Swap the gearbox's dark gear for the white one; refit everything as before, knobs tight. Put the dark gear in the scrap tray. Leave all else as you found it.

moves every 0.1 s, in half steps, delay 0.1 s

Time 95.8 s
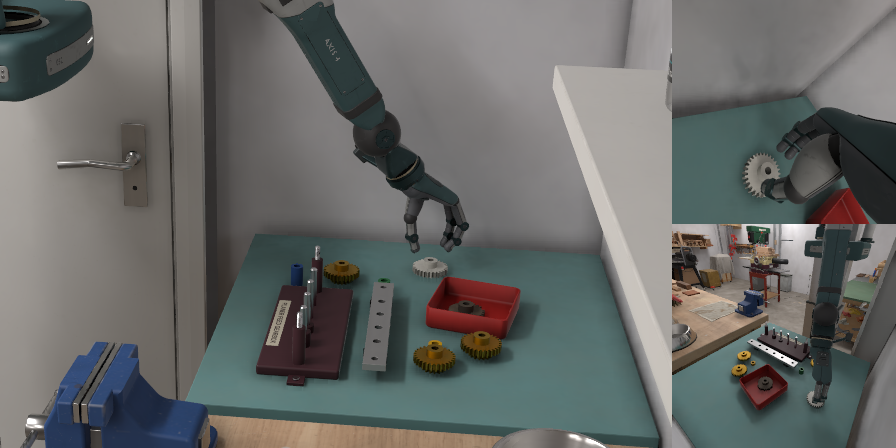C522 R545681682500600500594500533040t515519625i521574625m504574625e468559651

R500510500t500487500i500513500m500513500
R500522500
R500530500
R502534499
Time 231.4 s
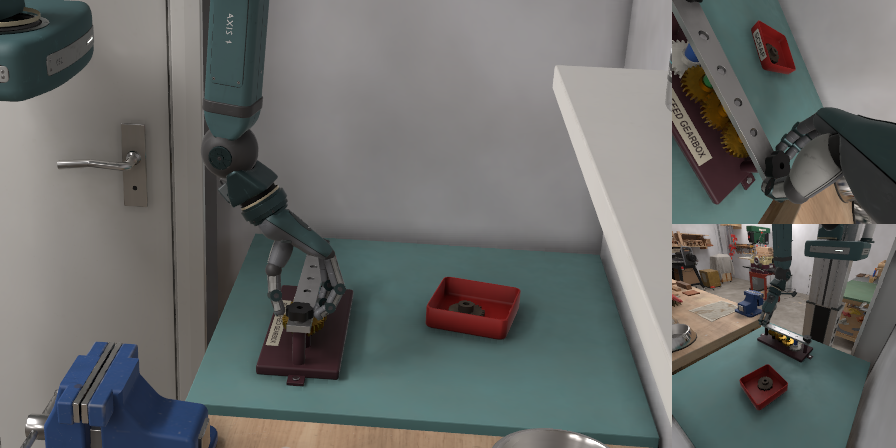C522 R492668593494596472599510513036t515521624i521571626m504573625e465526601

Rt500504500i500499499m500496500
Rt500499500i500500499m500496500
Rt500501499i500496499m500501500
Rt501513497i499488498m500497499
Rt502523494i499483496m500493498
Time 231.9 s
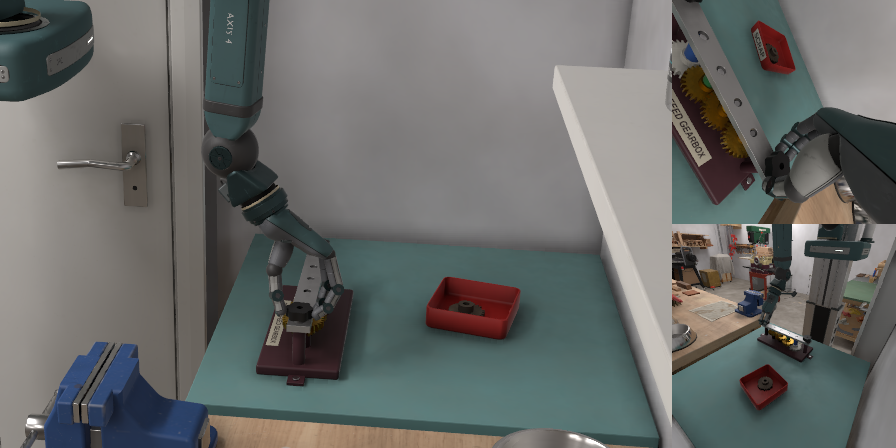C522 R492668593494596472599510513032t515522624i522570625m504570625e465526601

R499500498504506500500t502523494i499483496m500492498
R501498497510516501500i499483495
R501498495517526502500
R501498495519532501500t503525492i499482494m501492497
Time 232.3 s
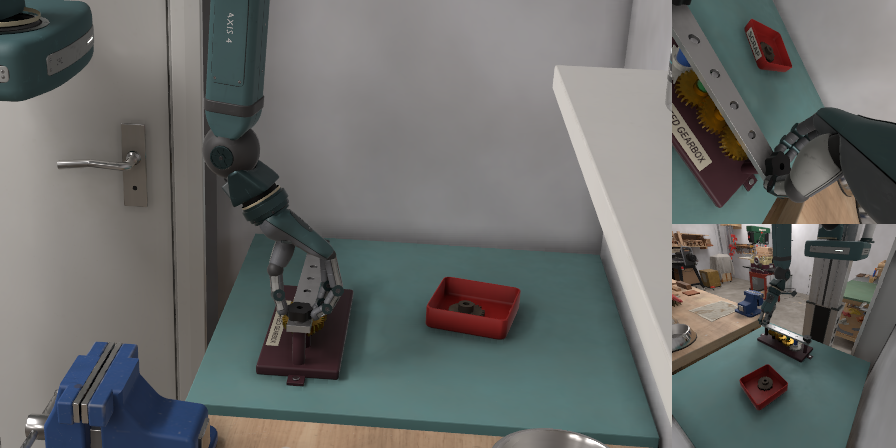C522 R492668593492597477599510506029t514524624i522568626m504568625e465526601

R499498494520534498500t504529491i499480494
R499498494520534498500t505532489i498478493m500491497
R499498494520534498500
R499500494519534496500t507531489m500490497
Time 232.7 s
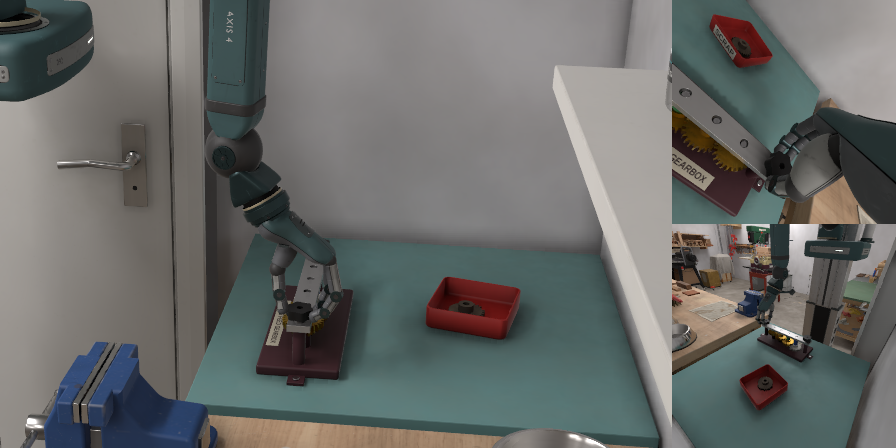C522 R492668593489599493598510483028t512525624i522567626m504568625e464525599

R498500492519534496500i499478492
R498498492518534494500
R496498493518534494500
R496500493517534493500
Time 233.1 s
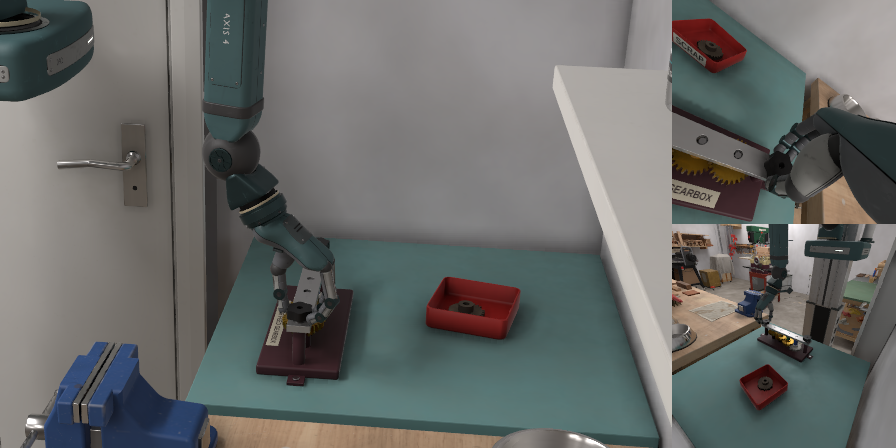C522 R492668593493599509592510461028t512525624i523567626m504568625e464525597

R496500493517534490500
R496498493517534490500t509531489
R494500494517534490500
R494500494516532488500
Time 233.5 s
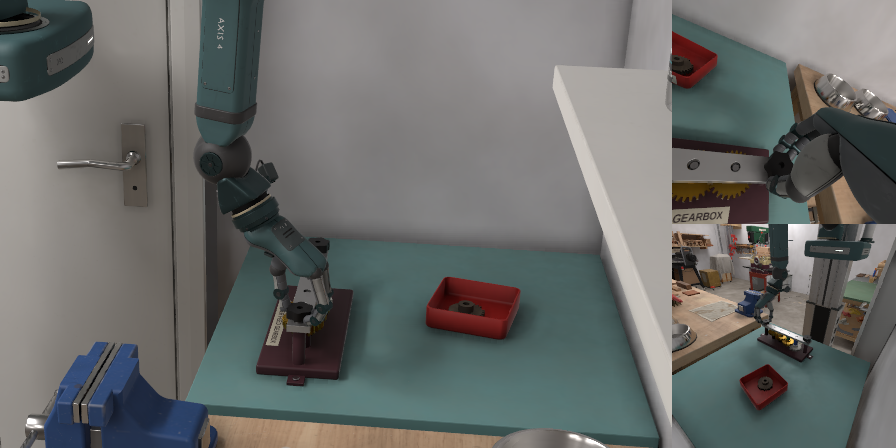C522 R493668593503598521581510442028t511525624i523567626m504569625e464526596

R495500496511524491500t511531489
hold
R498500497502504499500t513531489
hold
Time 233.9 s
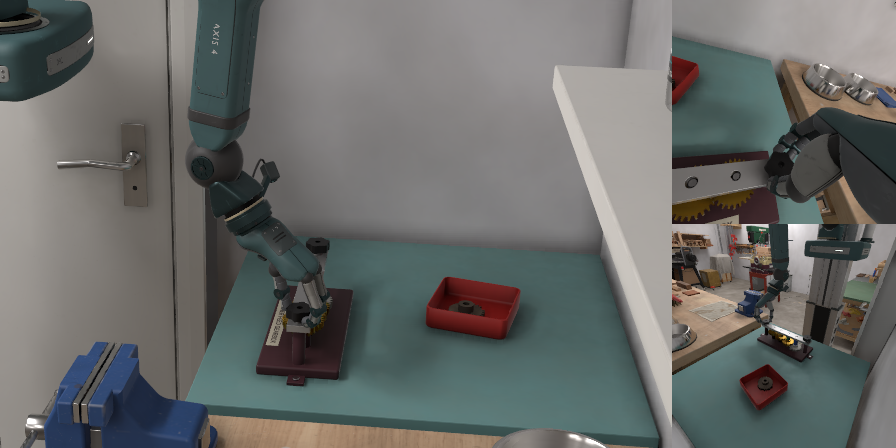C522 R492668593511596527573510433028t510525624i523567626m504569625e464528595

hold
Rt507516496i498489497m500495499
R498498497t499500500i500499500m500499500
Rt500498500i500502500m500502500
Rt500496500i500504500m500504500
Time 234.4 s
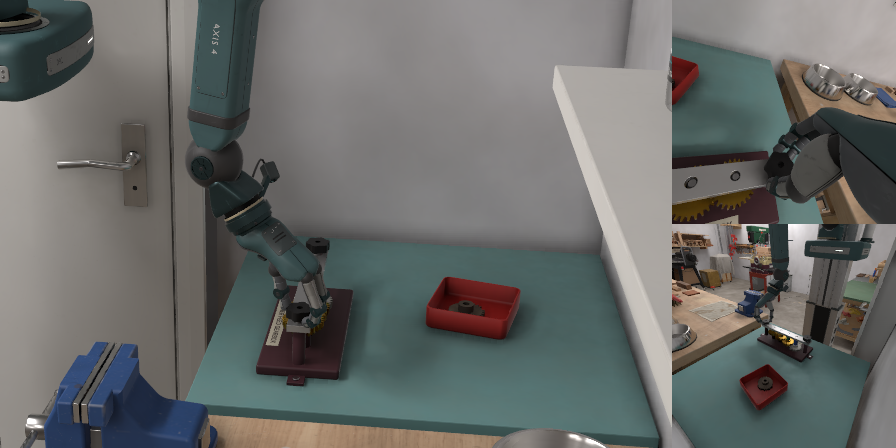C522 R492668592511596527573510433031t510523624i524568626m504570625e464528595

Rt502491500i499511499m500511500
Rt503479499i499524498m500522500
Rt503479500i498523499m500520500
Rt503486500i499514500m500512500
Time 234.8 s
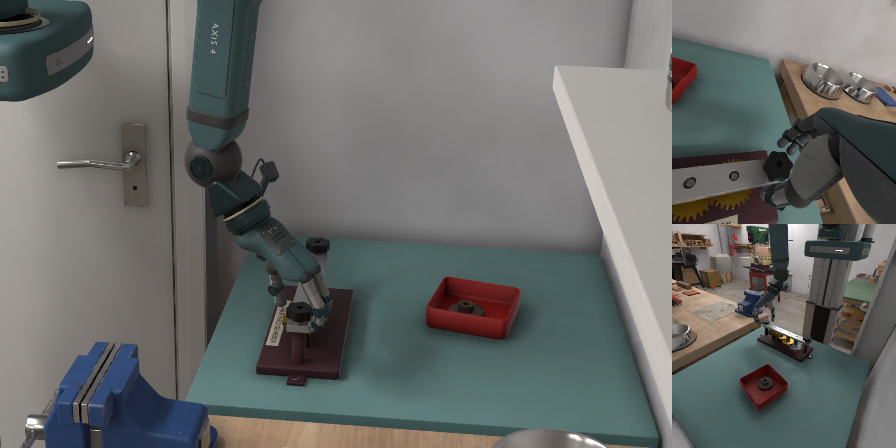C522 R492668592512596527573510432064t512508624i523587625m504587625e464528595

Ri499504500
hold
Ri499499500
hold
R500486500
R498466501
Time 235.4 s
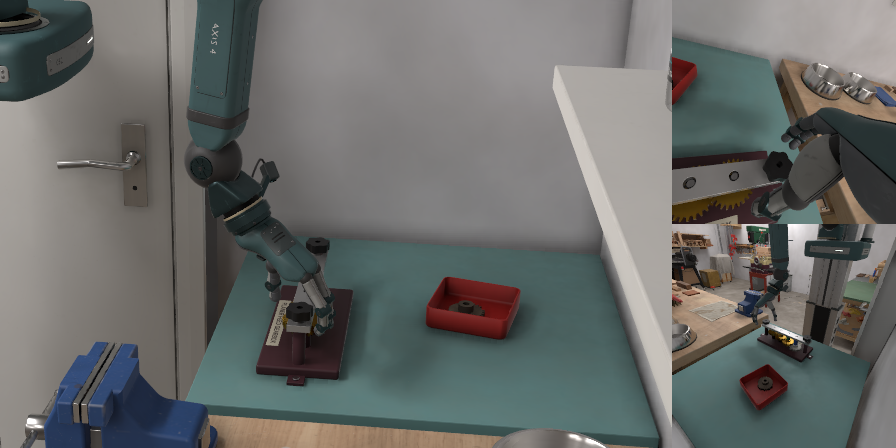C522 R492668592512596527573510432081t515499624i521594625m504594625e464528594

R494446501498496501500
R487432505494490501500
R480432509489484502500
R470444512485476502500
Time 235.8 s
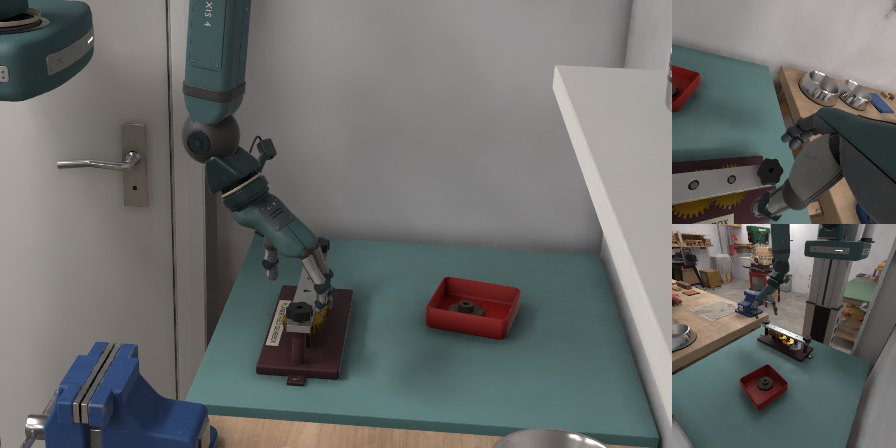C522 R491658592510596525575509434080t515499624i521594625m504594625e460517596

R465454515481472504500
R463456516480470505500
R463456516480470505500
R462458517481470504500
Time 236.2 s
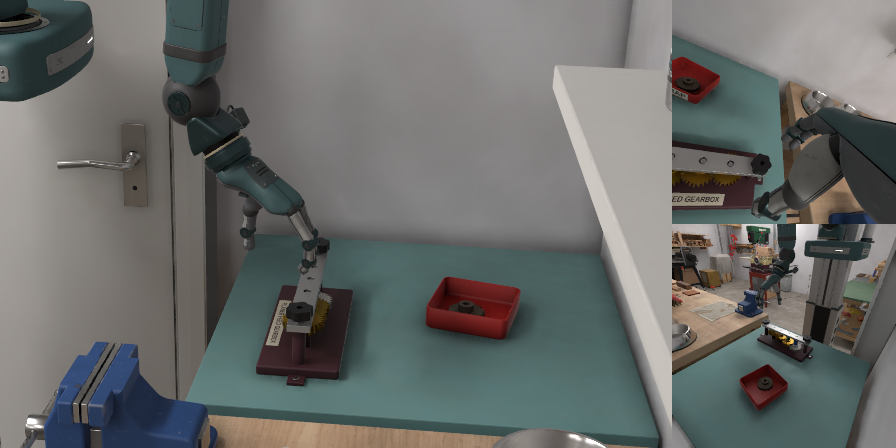C522 R484647595505599514586503449080t515499624i521594625m504594625e454506599

R465462515483474503500
R474470511486480504500
R483480507490486503500
hold
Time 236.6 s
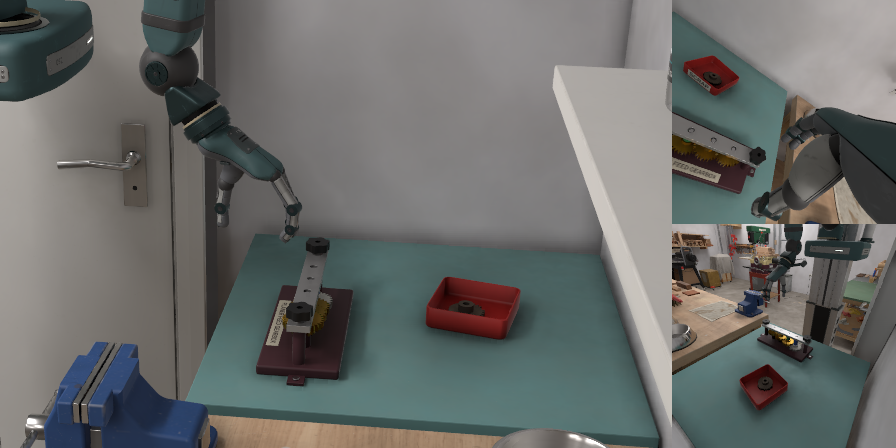C522 R476639597501600502594500466080t515499624i521594625m504594625e449498602

hold
hold
hold
hold
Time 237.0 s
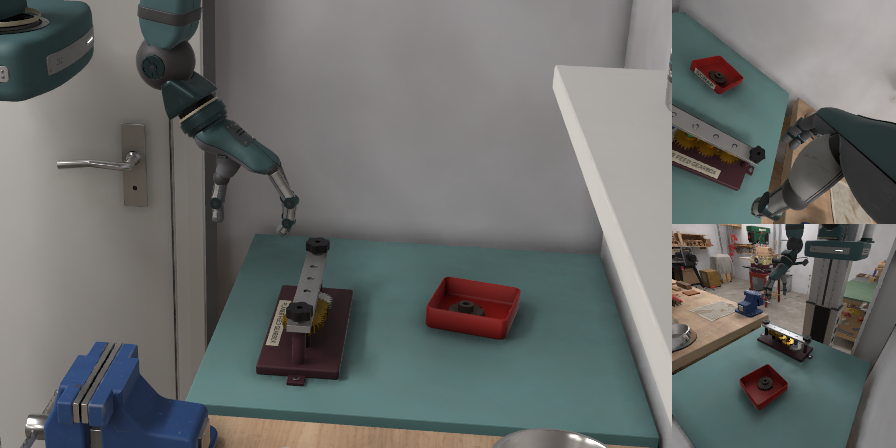C522 R475638597500600500595500469080t515499624i521594625m504594625e448497602

hold
hold
hold
hold
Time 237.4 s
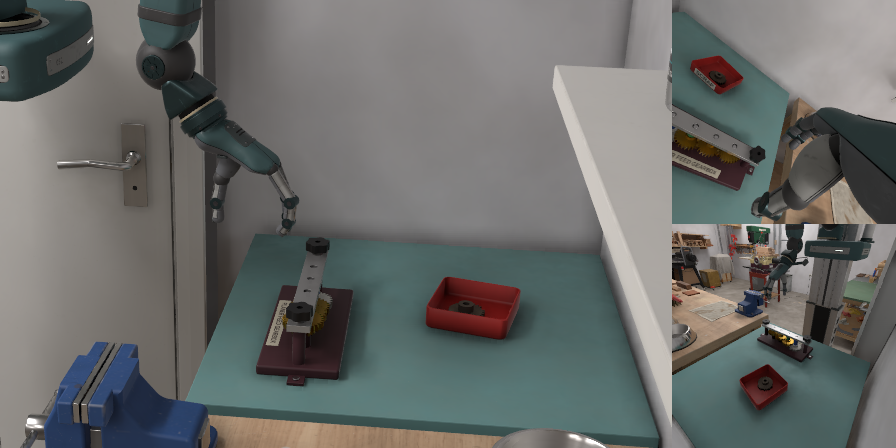C522 R475638597500600500595500469080t515499624i521594625m504594625e448497602

hold
hold
hold
hold
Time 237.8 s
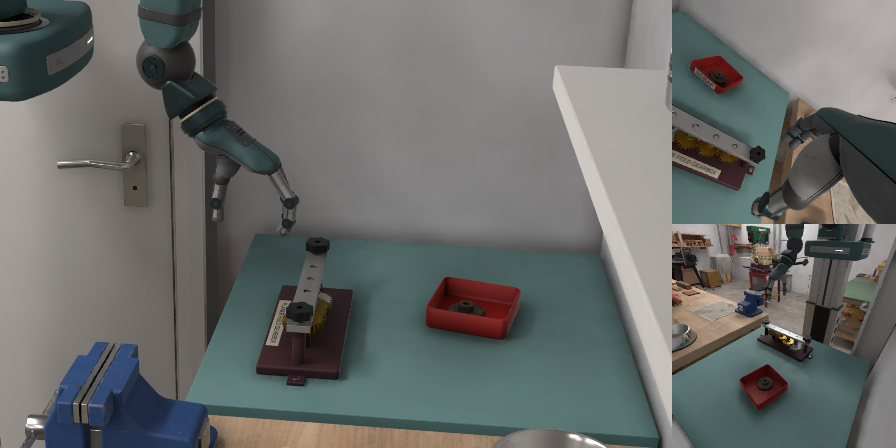C522 R475638597500600500595500469080t515499624i521594625m504594625e448497602

done
